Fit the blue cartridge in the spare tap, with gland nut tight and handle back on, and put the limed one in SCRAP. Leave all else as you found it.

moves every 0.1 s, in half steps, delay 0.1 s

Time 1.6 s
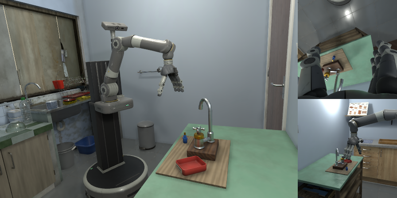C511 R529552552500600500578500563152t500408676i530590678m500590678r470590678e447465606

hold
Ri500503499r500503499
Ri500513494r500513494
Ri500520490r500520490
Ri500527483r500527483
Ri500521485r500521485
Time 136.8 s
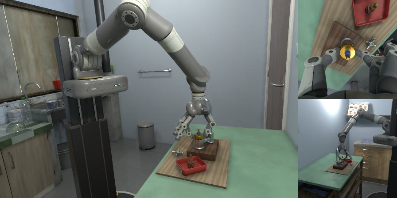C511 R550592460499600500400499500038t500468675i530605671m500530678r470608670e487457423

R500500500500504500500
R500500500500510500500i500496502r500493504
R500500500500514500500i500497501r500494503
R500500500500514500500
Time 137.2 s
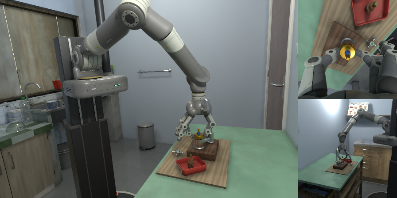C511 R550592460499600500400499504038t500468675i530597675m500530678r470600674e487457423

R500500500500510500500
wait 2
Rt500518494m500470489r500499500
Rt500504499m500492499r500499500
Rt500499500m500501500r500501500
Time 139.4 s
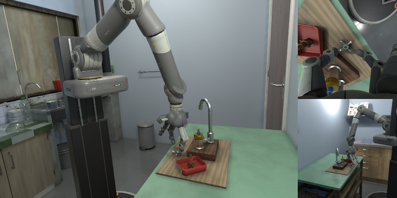C511 R524604461499600503465497594052t500462675i530624657m500537678r470624657e486448429

hold
R500498500
hold
Rt500503501m500495500
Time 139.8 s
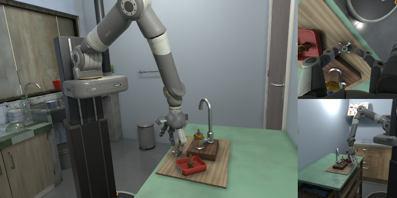C511 R523605462499600503469497595052t500462675i530624657m500537678r470624657e488449430

R503500497t500504501
R503502493502502501500m500495500
R503504490t500501500m500499500
R503504490t500508498i500498501m500488497r500499501
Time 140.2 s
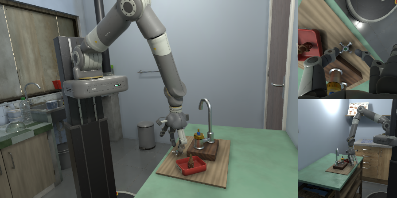C511 R524606461499600503469496595044t500465676i530624657m500532678r470624657e487450429

R501506496t500503500i500501499m500498500r500500499
R500508500t500510498i500498502m500487497r500499501
R500510500t500500501i500502499m500504501r500502498
R500510500m500504501
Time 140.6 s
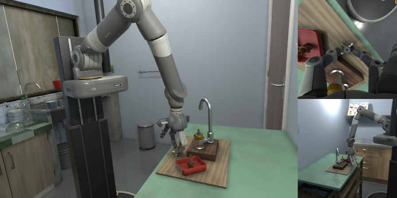C511 R524607460499600503469496595029t500471675i530624658m500523676r470622660e488451428

R500508500r500503497
R500508500t500498500
R500510500i500502498
R500510500r500503497
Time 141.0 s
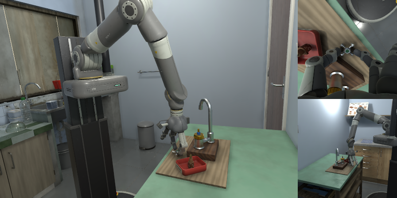C511 R524609460498600503470496595037t500469676i530623658m500529678r470622659e489453428

R500510500
R500508500
R500508500
R500508500
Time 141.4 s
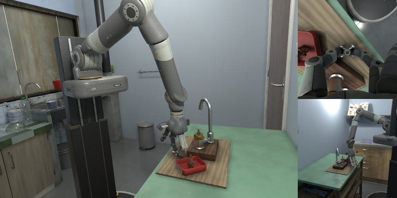C511 R524611460498600503469496595037t500468676i530623659m500529678r470622659e490455428

R500506500
hold
hold
Rt500504500i500502498m500496500r500503498
Rt500505500m500495500
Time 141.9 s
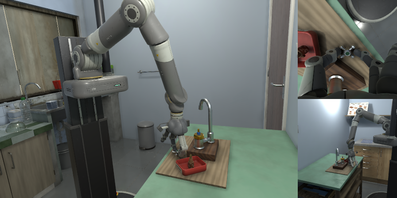C511 R524613460499600503470496595037t500469676i530623659m500529678r470622659e490455428

Rm500495500
Rt500505500m500495500
Rt500505500m500495500
Rm500495500
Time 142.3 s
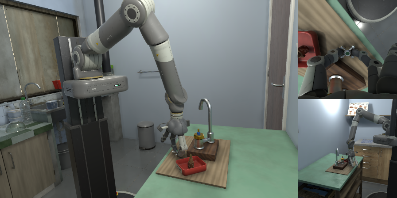C511 R524613460499600503469496595025t500474676i530622659m500523678r470624657e490455428

Rt500505500m500495500
Rt500505500m500499500
Rt500501500m500499500
Rt500505498i500501499m500490496r500497502
Rt500510496i500497502m500481493r500493506
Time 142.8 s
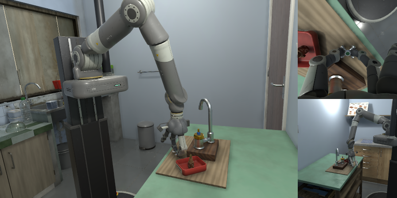C511 R524612460499600503470496595020t500477676i530622659m500521679r470624657e490455428

Rt500514494i500493505m500477490r500492506
R500496500i500492506m500479491r500492506
R501482498t500514495i500495504m500479491r500492506
R504466498i500498501m500478491r500492505
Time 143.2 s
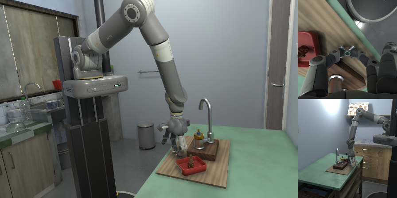C511 R524612460498600503469496595016t500479675i530610669m500518678r470615664e490455428

R513450500r500492505
R523438500r500492505
R536428500500498500500i500503498r500492504
R544424500r500492504
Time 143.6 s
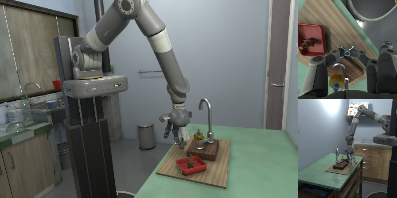C511 R528600460499600503469497595016t500479675i530604673m500518678r470605670e486448428

R551422500500498500500i500504497r500493504
R554422500500496500500
R556428501r500496503e485486496
R557438500500498500500e494494498
